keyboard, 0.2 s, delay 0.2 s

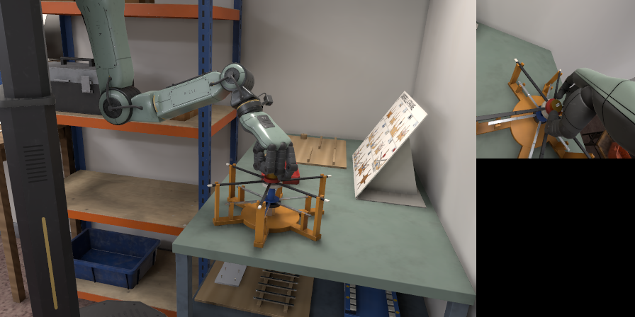R 95 355 906, 1 100 -3, 61 -3 -79, 18, tips 22 30 129, 23 83 131, 8 52 90, -13 49 79. Base. Camera 470, 1 32 95, 100 -3 0

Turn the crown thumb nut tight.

> d1 r1 q13 x1
